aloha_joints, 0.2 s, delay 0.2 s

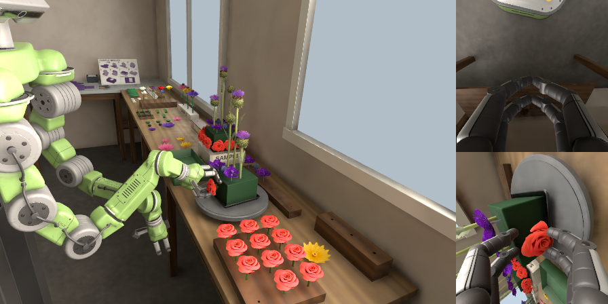R joints -27 3 17 107 24 -86 -139, 594 53 974, 74 34 -58, -61 -1 -79, 46, tips 18 -29 147, 18 32 147, -18 32 147, -18 -30 147. L joints -30 -33 62 55 18 -94 -22, 403 56 692, 17 9 -98, -15 99 6, 0, tips 18 7 146, 18 -6 146, -18 -7 146, -18 6 146. Torso joints 689. Base. Camera 392 -894 1530, 24 88 -40, 97 -25 4
[-0.531, -0.570, 1.083, 0.960, 0.321, -1.637, -0.382, 0.00, 0.018, 0.007, 0.146, 0.018, -0.006, 0.146, -0.018, -0.007, 0.146, -0.018, 0.006, 0.146, -0.464, 0.060, 0.297, 1.867, 0.415, -1.509, -2.428, 0.36, 0.018, -0.029, 0.147, 0.018, 0.032, 0.147, -0.018, 0.032, 0.147, -0.018, -0.030, 0.147, 0.689, 0.000, 0.000, 0.000]

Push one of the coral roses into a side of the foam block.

[-0.532, -0.573, 1.084, 0.961, 0.320, -1.638, -0.381, 0.00, 0.018, 0.005, 0.145, 0.018, -0.003, 0.145, -0.018, -0.003, 0.144, -0.018, 0.003, 0.144, -0.465, 0.021, 0.319, 1.915, 0.424, -1.541, -2.401, 0.31, 0.018, -0.030, 0.146, 0.018, 0.024, 0.146, -0.018, 0.026, 0.146, -0.018, -0.031, 0.147, 0.689, 0.000, 0.000, 0.000]
